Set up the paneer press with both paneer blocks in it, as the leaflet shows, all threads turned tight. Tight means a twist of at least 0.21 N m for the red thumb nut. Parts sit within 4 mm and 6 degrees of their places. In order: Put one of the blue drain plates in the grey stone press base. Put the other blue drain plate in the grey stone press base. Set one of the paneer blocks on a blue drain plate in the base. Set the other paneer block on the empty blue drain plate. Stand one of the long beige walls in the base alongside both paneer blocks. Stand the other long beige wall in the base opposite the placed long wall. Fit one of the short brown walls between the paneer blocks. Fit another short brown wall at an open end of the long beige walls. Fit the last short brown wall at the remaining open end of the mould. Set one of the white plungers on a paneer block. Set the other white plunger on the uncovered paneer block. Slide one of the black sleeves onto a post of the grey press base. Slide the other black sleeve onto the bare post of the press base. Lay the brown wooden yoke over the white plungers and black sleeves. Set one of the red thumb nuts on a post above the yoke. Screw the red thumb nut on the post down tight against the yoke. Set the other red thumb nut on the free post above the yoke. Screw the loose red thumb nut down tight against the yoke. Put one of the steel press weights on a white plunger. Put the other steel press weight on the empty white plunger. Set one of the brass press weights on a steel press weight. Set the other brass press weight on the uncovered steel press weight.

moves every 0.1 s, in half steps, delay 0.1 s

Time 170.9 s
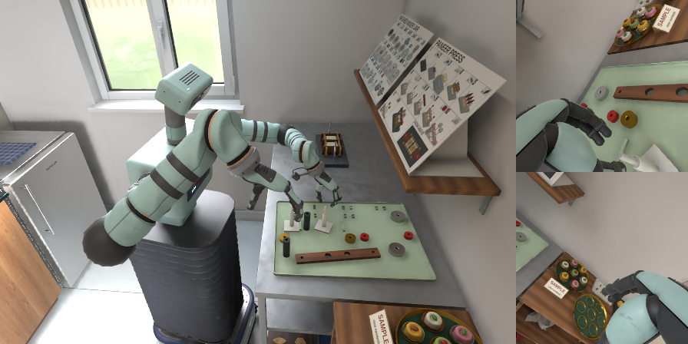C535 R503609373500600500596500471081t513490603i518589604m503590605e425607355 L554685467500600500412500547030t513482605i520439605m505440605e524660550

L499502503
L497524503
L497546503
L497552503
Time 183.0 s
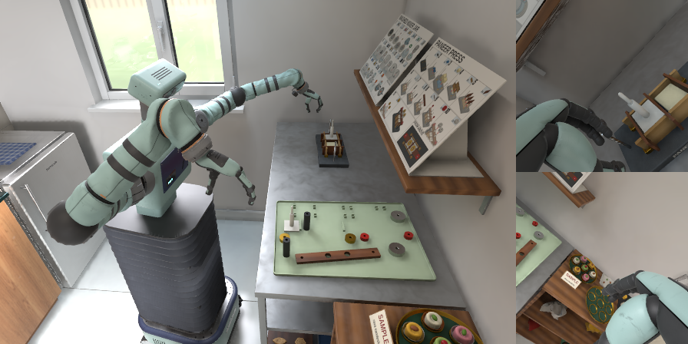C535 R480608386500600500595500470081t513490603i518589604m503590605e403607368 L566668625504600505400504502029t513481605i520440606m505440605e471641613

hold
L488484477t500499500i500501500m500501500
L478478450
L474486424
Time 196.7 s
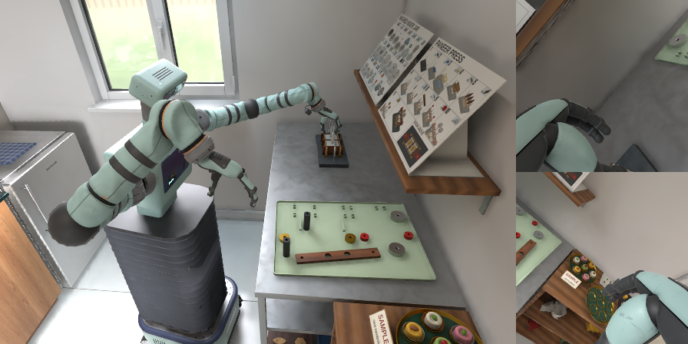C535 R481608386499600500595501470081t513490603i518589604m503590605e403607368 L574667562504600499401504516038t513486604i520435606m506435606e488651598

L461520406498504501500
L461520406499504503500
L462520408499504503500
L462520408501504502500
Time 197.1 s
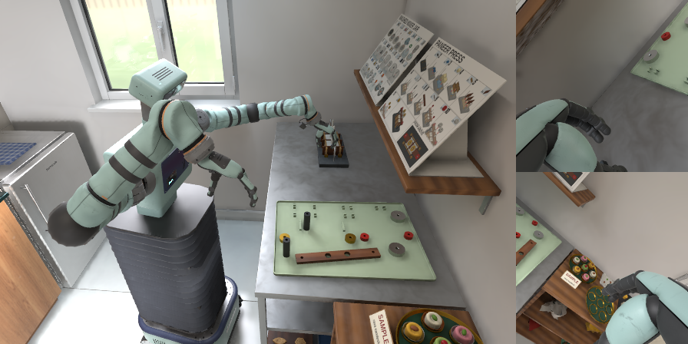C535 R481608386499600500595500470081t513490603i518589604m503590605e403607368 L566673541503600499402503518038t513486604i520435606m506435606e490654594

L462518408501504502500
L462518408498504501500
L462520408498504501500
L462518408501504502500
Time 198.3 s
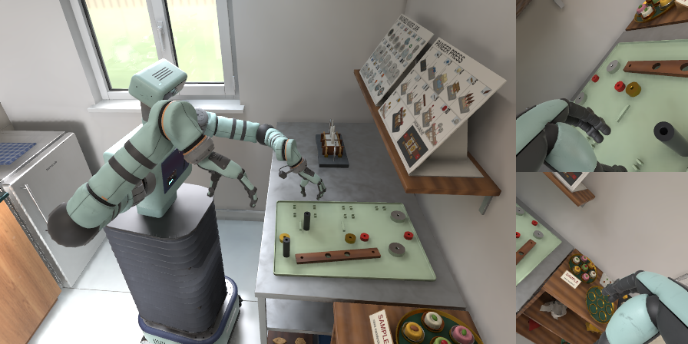C535 R481609385500600500595500470081t513490603i518589604m503590605e403607368 L542688478500600500403500526038t513486604i520435606m506435606e503663555

L479518457
L489510479
hold
hold
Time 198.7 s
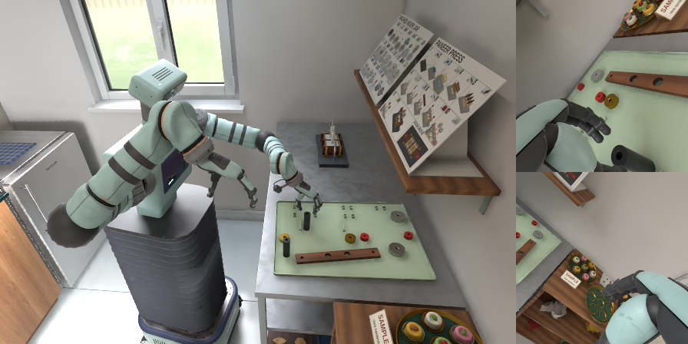C535 R481609385500600500595500470081t513490603i518589604m503590605e403607368 L537692466500600500404500527038t513486604i520435606m506435606e503665545

hold
hold
hold
L500496504
L501498506
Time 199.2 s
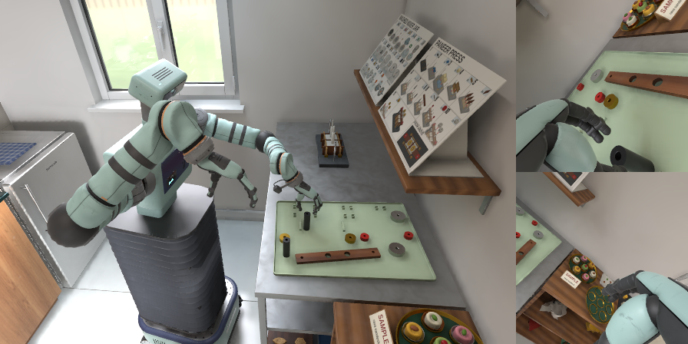C535 R481609385500600500595500470081t513490603i518589604m503590605e403607368 L537692466500600500404500527038t513486604i520435606m506435606e503665545

hold
hold
hold
L497506503
L497516503
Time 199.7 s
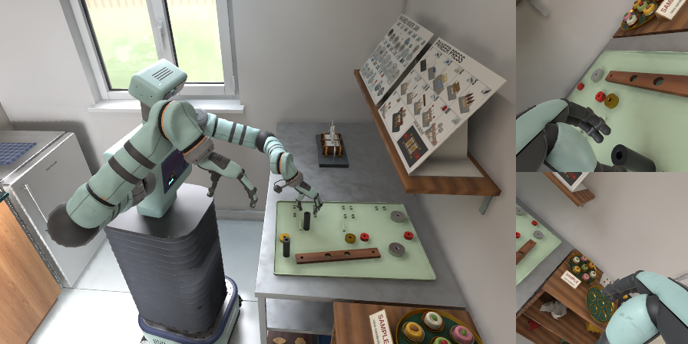C535 R481609385500600500595500470081t513490603i518589604m503590605e403607368 L538692467500600500404500527038t513486604i520435606m506435606e502665546

L497520503
L497518503
L499514503
L499510503
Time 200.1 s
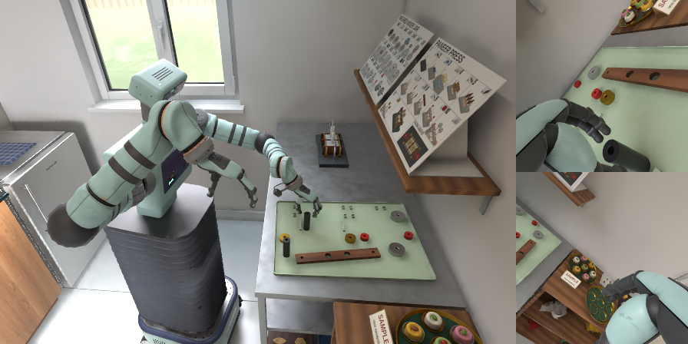C535 R481609385500600500595500470081t513490603i518589604m503590605e403607368 L537697467500600500404500527038t513486604i520435606m506435606e502668546

hold
hold
hold
L499500503t500494500i500507500m500506500
L499502503t500488500i500513500m500512500
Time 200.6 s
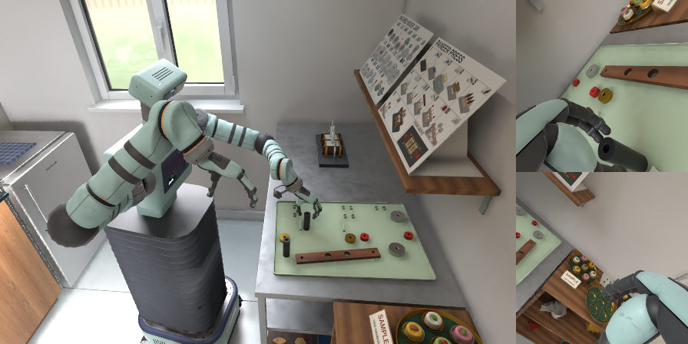C535 R481609385500600500595500470081t513490603i518589604m503590605e403607368 L537699467500600500404500527038t513486604i520435606m506435606e501668546

Lt500493500i500507500m500507500
Lt500494499i500504499m500503499
Lt501489497i499505498m499504498
Lt501484495i499509497m499507497
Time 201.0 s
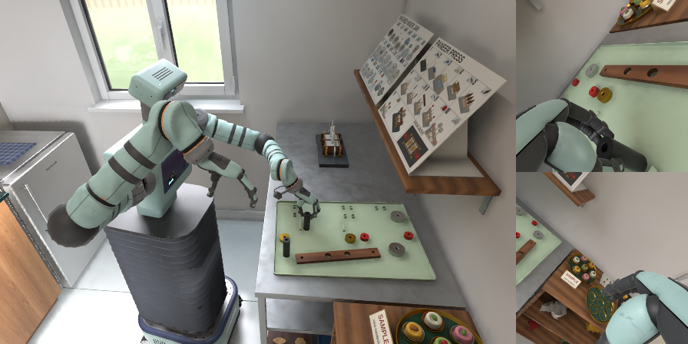C535 R481609385500600500595500470081t513490603i518589604m503590605e403607368 L538699467500600500404500527021t513478604i520444606m506444605e501669547

hold
L498494501i499509497
L498486501m500506498
L497474503
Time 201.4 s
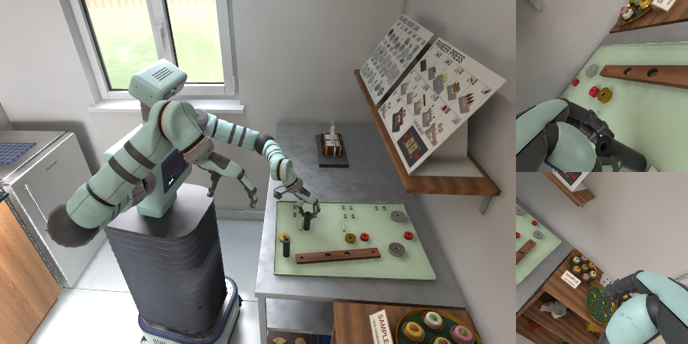C535 R481609385500600500595500470081t513490603i518589604m503590605e403607368 L537699467500600500404500527017t513475604i521445605m505446605e501669546

L497464503i498508498
L499462503
L499474503
L499488503
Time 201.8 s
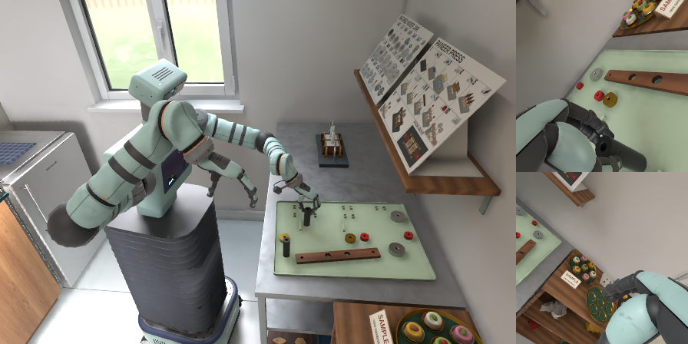C535 R481609385500600500595500470081t513490603i518589604m503590605e403607368 L537693467500600500404500527017t513475604i520445605m505446605e502666546

hold
hold
B501501499
B507505489
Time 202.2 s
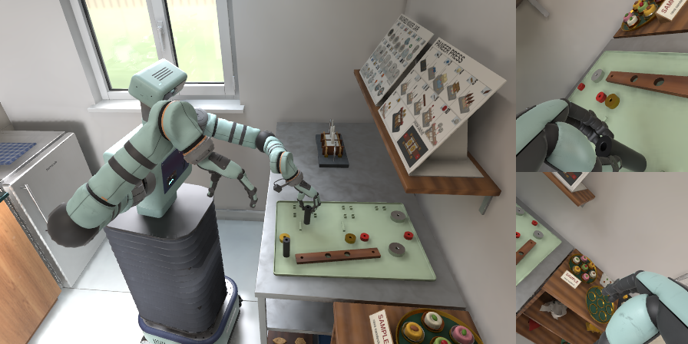C535 R481609385500600500595500470081t513490603i518589604m503590605e403607368 L537692467500600500404500527017t513475604i520445605m505446605e503665546

B519513472
B530520457
L511504504501500502500 B535523452
B532521456
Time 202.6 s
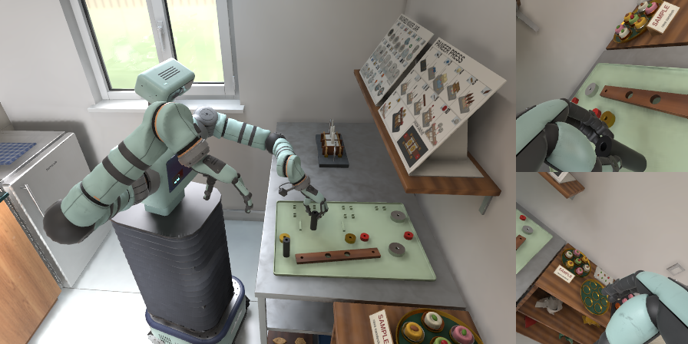C535 R479608381500600500592500461081t513490603i518589604m503590605e402607370 L544691457500600500407500536017t513475604i520445605m505446605e515665540

B522515469
L485490500
hold
hold
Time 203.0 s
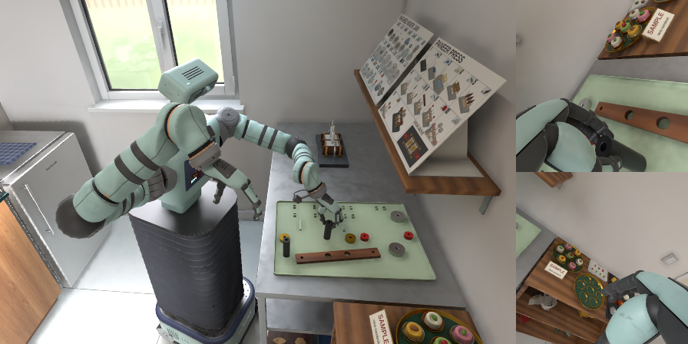C535 R483609378499600500589501454081t513490603i518589604m503590605e400607374 L552693449499600500410499543017t513475604i520445605m505446605e530665532

hold
hold
hold
hold
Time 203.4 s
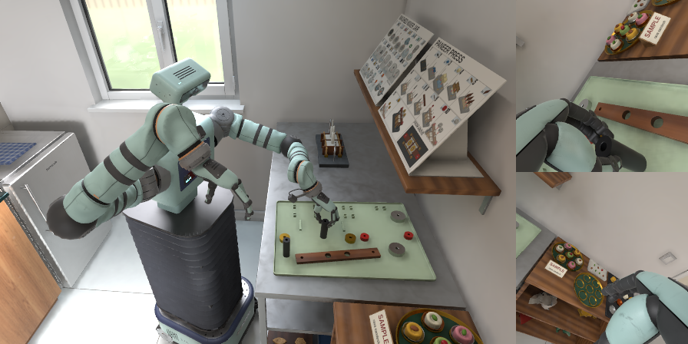C535 R480609377500600500589501454081t513490603i518589604m503590605e401607373 L550692448500600501410500543017t513475604i520445605m505446605e529665532

hold
hold
hold
L505480526
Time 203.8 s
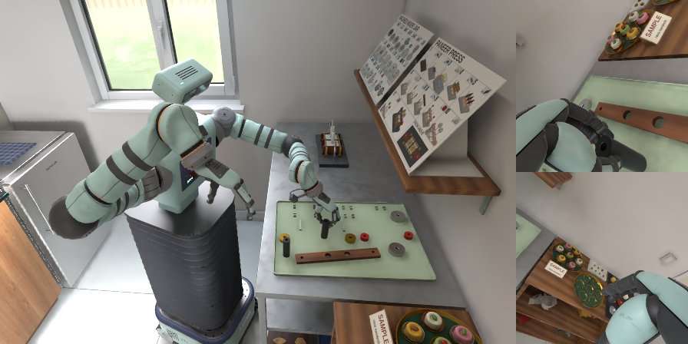C535 R480608377500600500589500454081t513490603i518589604m503590605e400607373 L550692448500600500410500543017t513475604i520445605m505446605e529665532

L513464555
L517462580500496500500
L521466598500492500500
L520468607500494500500
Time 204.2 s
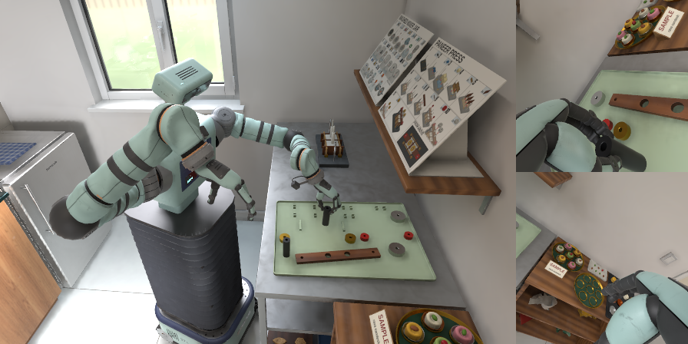C535 R481609377499600500589501454081t513490603i518589604m503590605e401607373 L553685461500600500409500541017t513475604i520445605m505446605e531663541

L520472607501494502500
L520472607501494502500
L522472606500494500500
L522474606502494499500
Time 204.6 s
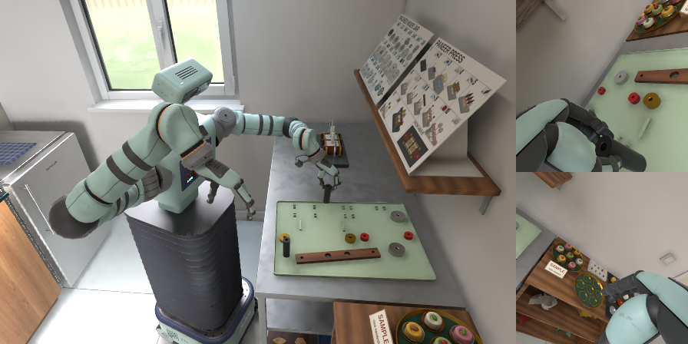C535 R480608378500600500589500454081t513490603i518589604m503590605e401607373 L558679485500600499407500537017t513475604i520445605m505446605e531658563

L522474606503494501500e471478589
L522472606501494502500e465478585
L522474606500494500500e459474581
L522474606502494499500e455470576
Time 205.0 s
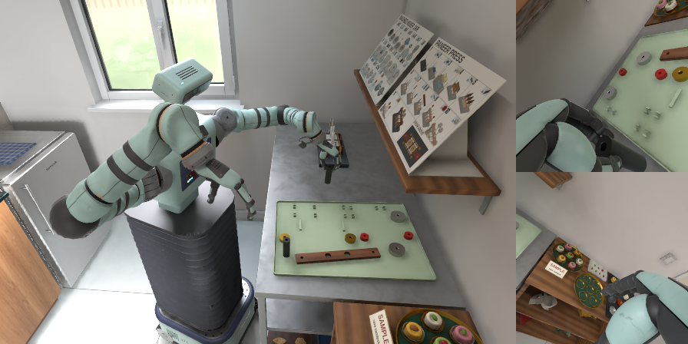C535 R481608378500600500589500454081t513490603i518589604m503590605e401607373 L563674508500600499406500533017t513475604i520445605m505446605e524653583

L521472604503494501500t501487496m500507497e451464572
L521472604500494500500e448462562
L521474604500494500500e443458560
L519474605502494499500e445460550
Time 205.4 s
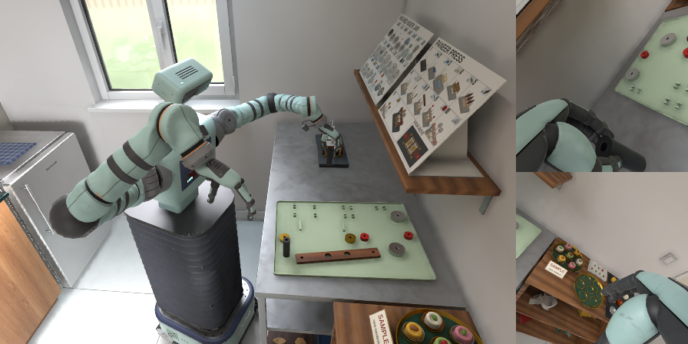C535 R481608378500600500589500454081t513490603i518589604m503590605e401607373 L569669532500600499404500529017t513475604i520445605m505446604e512645600

L519472605502494499500e450472541
L521474604502494499500e460494533
L521474604502494499500e469514524
L519476605501494502500e479526516
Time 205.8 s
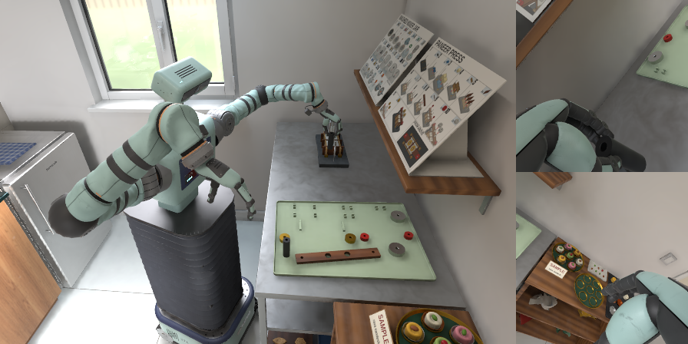C535 R481608378500600500589500454081t513490603i518589604m503590605e400606373 L574663555501600500403501525017t513475604i520445605m505446604e501639610

L519476605501494502500
L519474605502494499500
L519476605502492499500
L519476605
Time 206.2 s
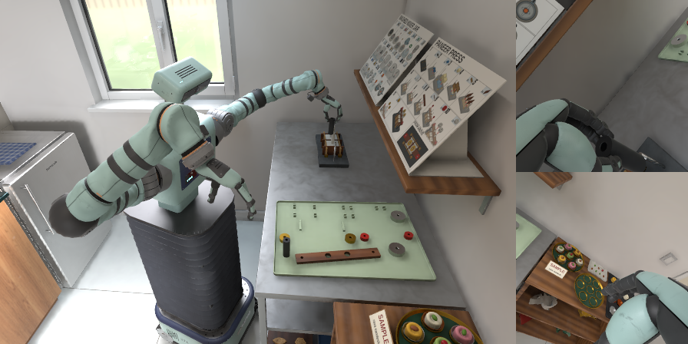C535 R481608378499600500589501454081t513490603i518589604m503590605e401606373 L579658578500600499402501521017t513475604i520445605m505446604e496644613

L521476604503494501500
L521474602503492501500
L521474602502492499500
L521476604502494499500
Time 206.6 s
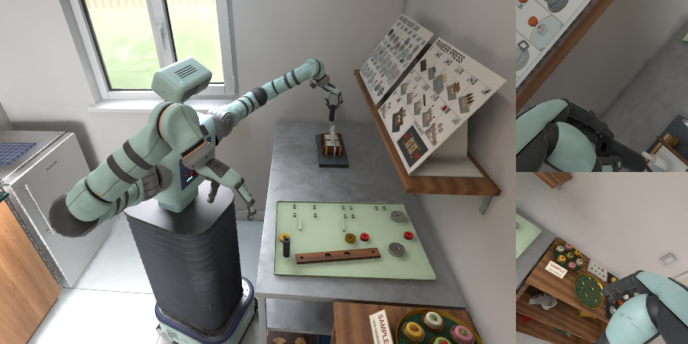C535 R481608378500600500589500454081t513490603i518589604m503590605e401606373 L584652602500600499401500517017t513475604i520445605m505446604e496642613

L521480604503494501500
L521492602502492499500
L518508597502492499500
L515540579503494501500
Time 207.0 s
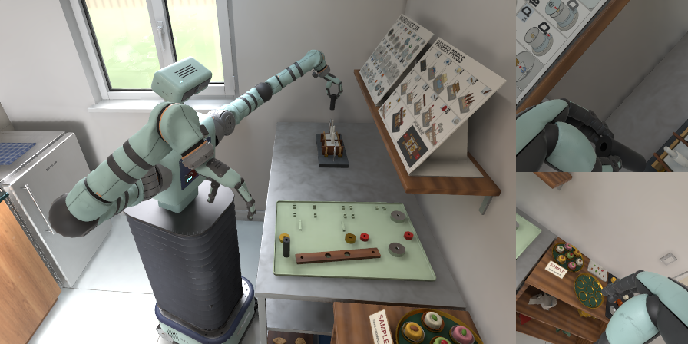C535 R481608378500600500589500454081t513490603i518589604m503590605e401606373 L589650625501600499401501512017t513475604i520446605m505446604e502635609

L511568554
L506570528
L501558506
L497532499
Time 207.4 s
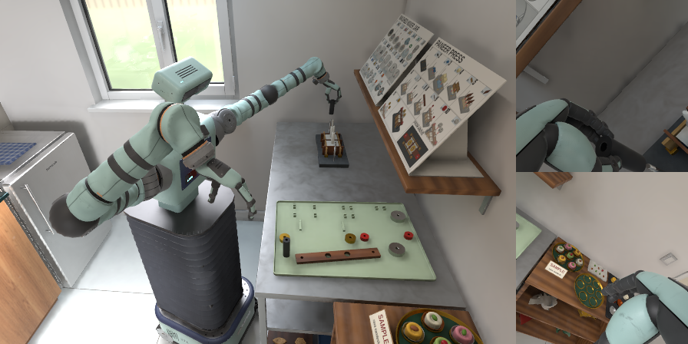C535 R481608378499600500589501454081t513490603i518589604m503590605e401606373 L591663635500600500401500511017t513475604i520446605m505446604e508637604

L497510497
hold
hold
hold
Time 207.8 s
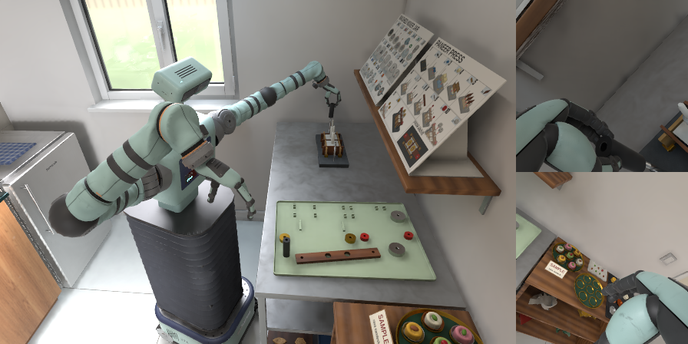C535 R481608378500600500589500454081t513490603i518589604m503590605e400606373 L591666635500600500401500511017t513475604i520446605m505446604e507640605

hold
L495494498
L493494494
hold
hold
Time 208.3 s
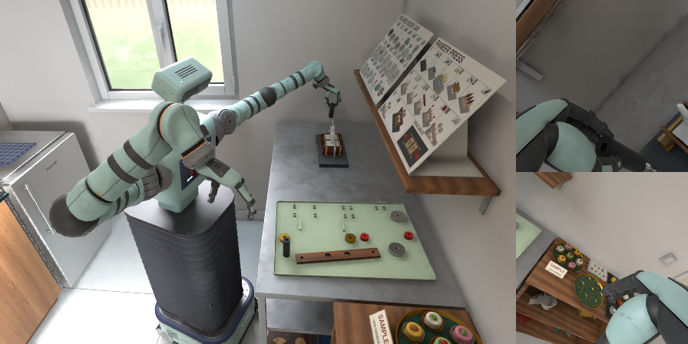C535 R481608378499600500589500454081t513490603i518589604m503590605e401606373 L591666635500600500401500511017t513475604i520446605m505446604e506640606

hold
L497502499497500497500
L496506500496500495500
L494510501497500497500
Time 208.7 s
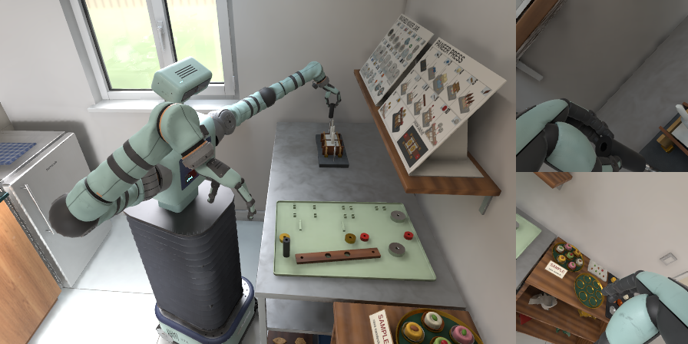C535 R481608378499600500589500454081t513490603i518589604m503590605e401606373 L591667635501600499401501511017t513475604i520446605m505446604e506640606

L494512501
L496518500
L497526497
L497530497t500487496
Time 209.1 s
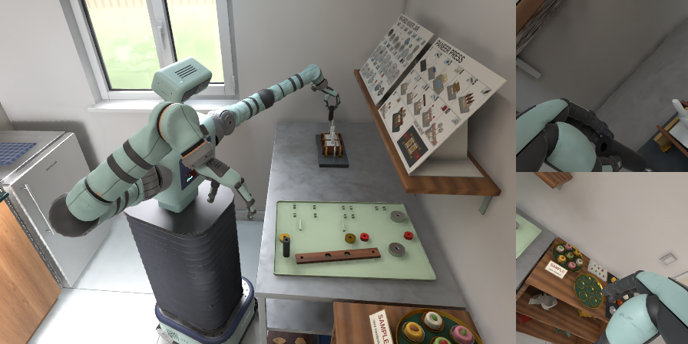C535 R481608378500600500589500454081t513490603i518589604m503590605e401606373 L591670635502600497401502510017t513475604i520446605m505446604e504643608

L497528499
L497516499
hold
hold
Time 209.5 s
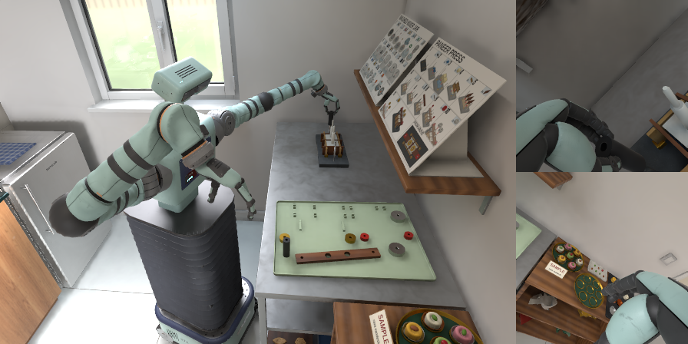C535 R481608378499600500589500454081t513490603i518589604m503590605e401606373 L591677635502600497401502510017t512475604i520446605m505446604e503647608

hold
hold
L496522500
L496548500
L497558499
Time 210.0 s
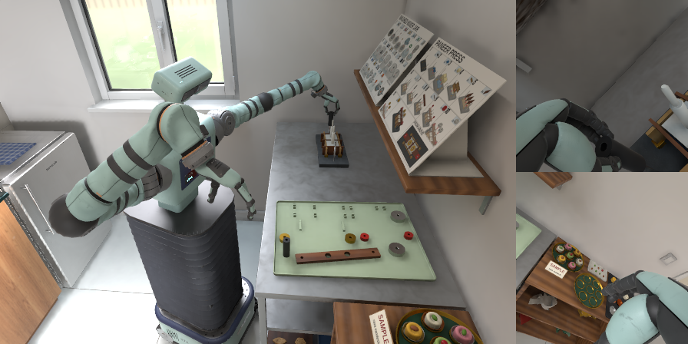C535 R481608378500600500589500454081t513490603i518589604m503590605e401606373 L591679635502600498401502511017t512475604i520446605m505446604e503648608

L497558499
L497548499
L497532499
L497514499
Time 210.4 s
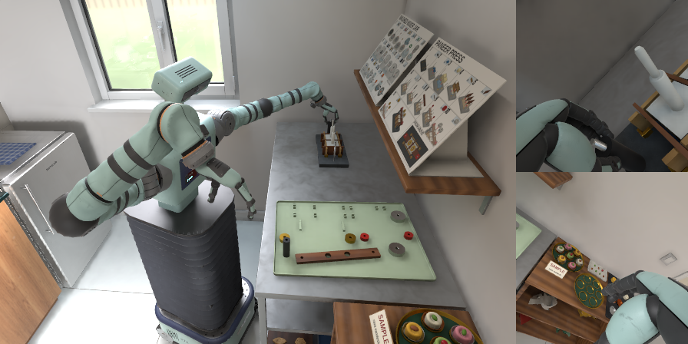C535 R481608378499600500589500454081t513490603i518589604m503590605e401606373 L591692635502600497401502511017t512475604i520446605m505446604e502655608

hold
hold
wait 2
Lt501490497i499506498m500505498
L496496500t500497499i500502499m500502499
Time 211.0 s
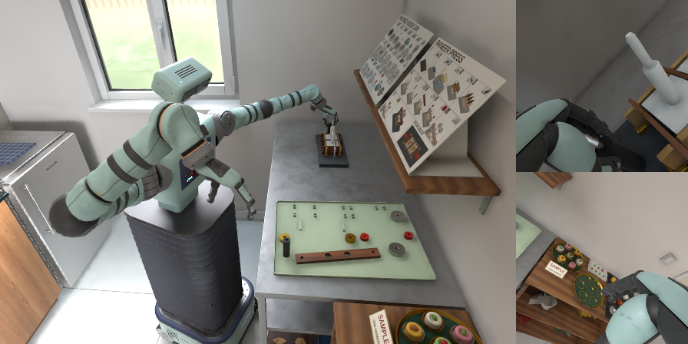C535 R481608378499600500589500454081t513490603i518589604m503590605e401606373 L591695635502600498401502511017t512475604i520446605m505446604e503656607

Lt500501500i500499500m500499500
L497496497t500501500i500499500m500499500
Lt500502500i500498500m500498500
L497496499t500502500i500498500m500498500
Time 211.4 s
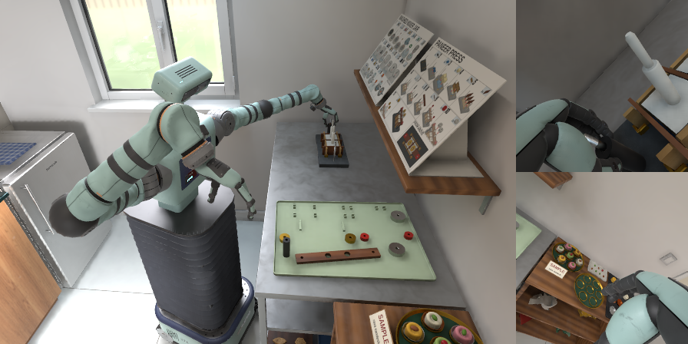C535 R481608378499600500589500454081t513490603i518589604m503590605e401606373 L591695635502600498401502511020t512477604i520444605m505444605e502656608

Lt500505500i500494500m500494500
L497492499t501507500i500492500m500493500
L497478499t501507501i500494500
L496458500m500497501
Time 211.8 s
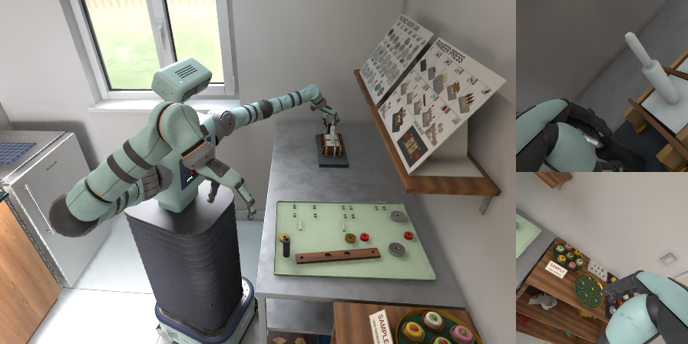C535 R481608378499600500589500454081t513490603i518589604m503590605e401606373 L591695635502600497401502511030t512481604i520439605m505439605e503656608

L495430498m500498501
L496408495
L495400485
L495402469e495450509
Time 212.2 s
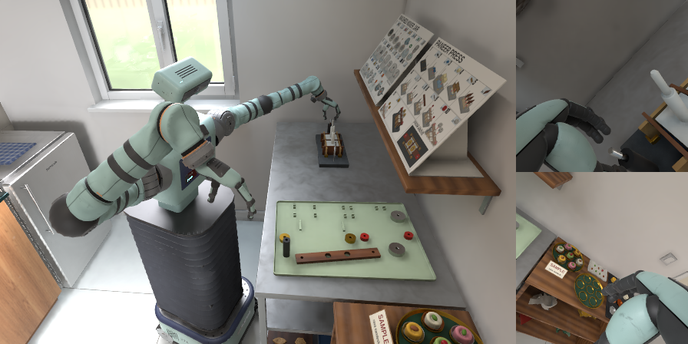C535 R481608378499600500589500454081t513490603i518589604m503590605e401606373 L591681634502600498401502511038t512486605i520436605m505436605e503649609

L492420442500506500500e484468513
L490444417500512500500e476486515
L490474402500512500500
L490496397500512500500
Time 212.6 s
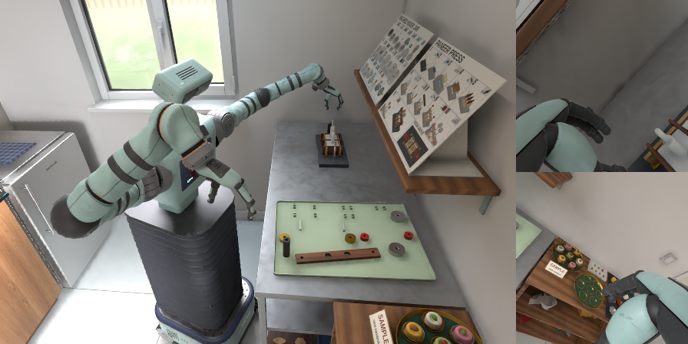C535 R481608378499600500589500454081t513490603i518589604m503590605e401607373 L590664622502600498401502515038t512486605i520436605m505435606e499642612

L489510396497512499500
L489514396497512499500
L489516396498512501500
L489514396498512501500
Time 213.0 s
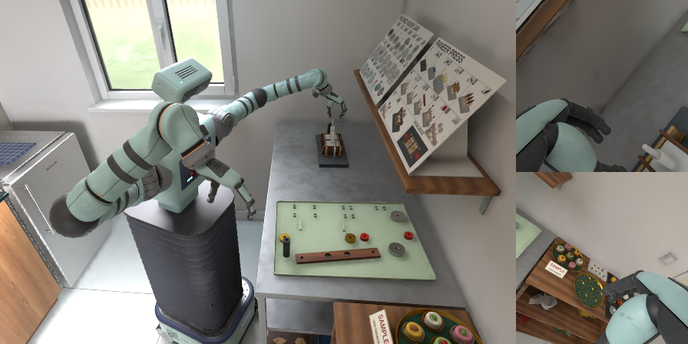C535 R481608378499600500589500454081t513490603i518589604m503590605e401607373 L588666596502600499403502524038t512486605i520436605m505435606e496644613

L489514396497512499500
L489514394499514498500
L485514395500514500500
L483514396498512501500
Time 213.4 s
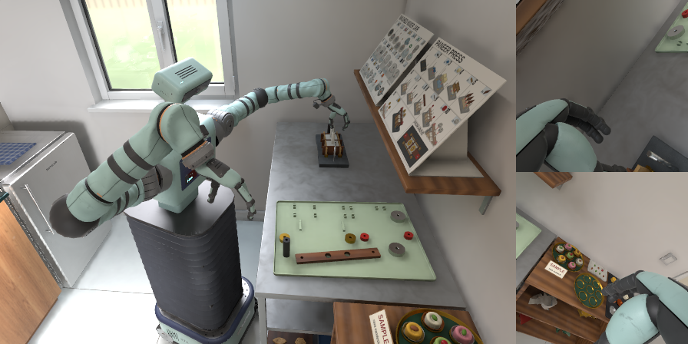C535 R481608378499600500589500454081t513490603i518589604m503590605e401607373 L587670576502600499405502532038t512486605i520436605m505435606e498643612

L479512396497512499500
L475512397497512499500e528520479
L471512399498512501500
L467512399498512501500
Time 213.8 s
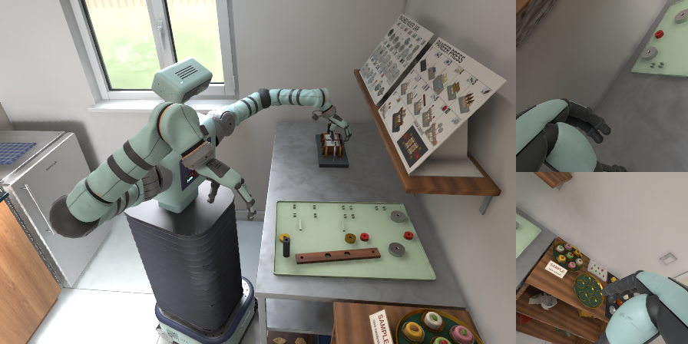C535 R481608378499600500589500454081t513490603i518589604m503590605e401607373 L582673553501600499408502540038t512486605i520436605m505435606e504643608

L463512400499510498500
L458512403499510498500
L454510404498510501500
L451510408498508501500e537532455
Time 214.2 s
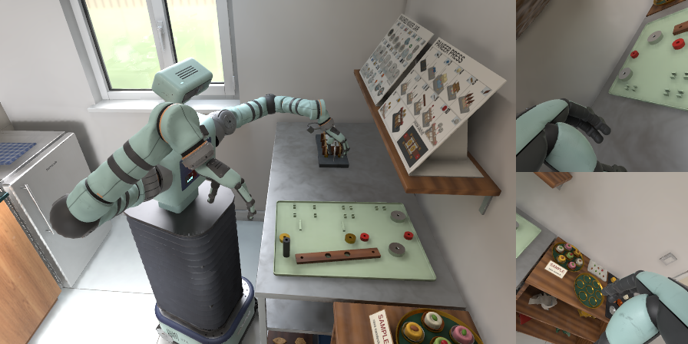C535 R481608378499600500589500454081t513490603i518589604m503590605e401607373 L573677528501600500412501548038t512486605i520436605m505435606e513649599

L447510409498508501500e536532452
L444508411498510501500e536526447
L443508414500510500500e534526444
L441510414500508500500e535524439
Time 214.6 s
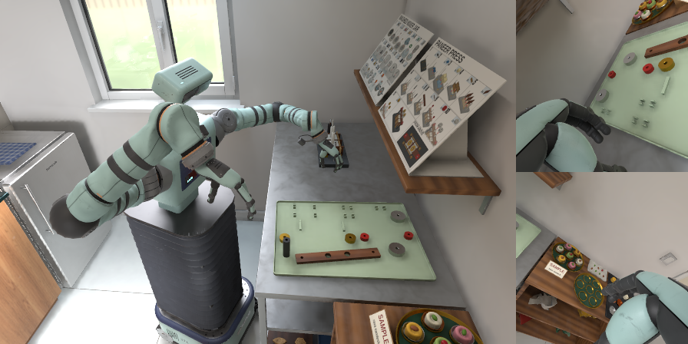C535 R481608378500600500589500454081t513490603i518589604m503590605e401607373 L564680510501600499415501553038t512486605i520436605m505435606e519654591

L440508413498508501500e533524431
L441510414499508503500e531524426
L443510414500508500500e528522420
L443510414500510500500e524520415
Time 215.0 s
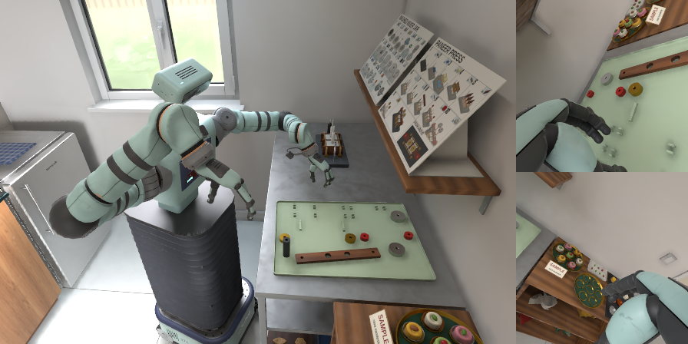C535 R481608378499600500589500454081t513490603i518589604m503590605e401607373 L551682491500600499419501558038t512486605i520436605m505435606e526659577

L441508414498510501500e519518413
L441508414498508501500e514516411
L441510414500508500500e508514407
L442510416500508500500e501512408
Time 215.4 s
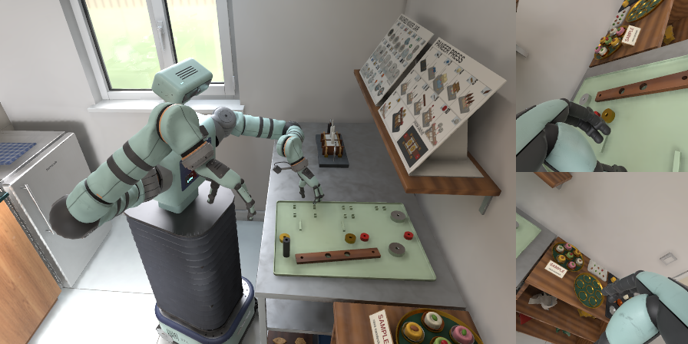C535 R481609377499600500589500454081t513490603i518589604m503590605e401607373 L538685471501600500423501563038t512486605i520436605m505435606e531662557

L442508416498508501500e495512408
L442510416498510501500
L442512416500510500500
L446512421500510500500
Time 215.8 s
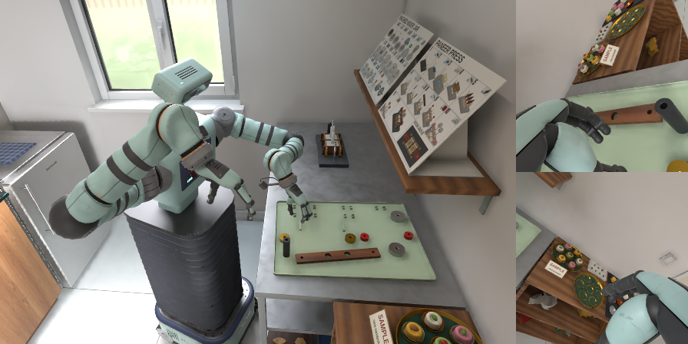C535 R480609377500600500589500454081t513490603i518589604m503590605e401607373 L525688451501600500427500568038t512486605i520436605m505435606e530664536

L458512438498508501500
L469514459
L484508483
hold
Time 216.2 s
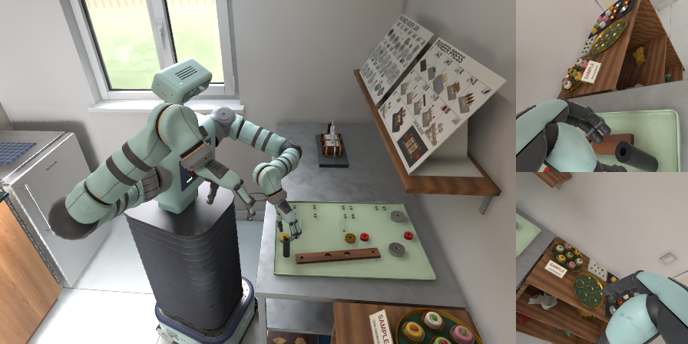C535 R480609377500600500589500454081t513490603i518589604m503590605e401607373 L516692436500600501431500572038t512486605i520436605m505435606e526666521

hold
hold
hold
hold
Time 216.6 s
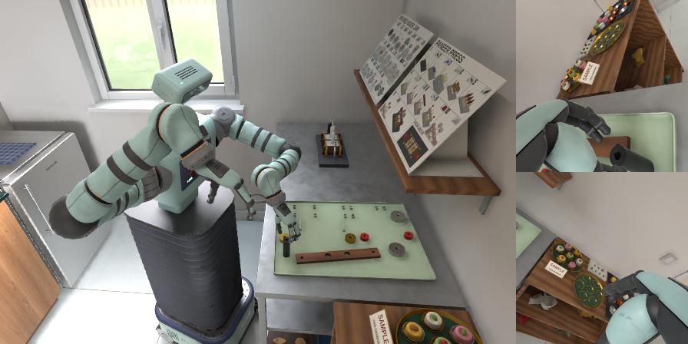C535 R481608378500600500589500454081t513490603i518589604m503590605e401607373 L515692436500600500431500572038t512486605i520436605m505435606e526666521

L502498504
L502498506
hold
hold
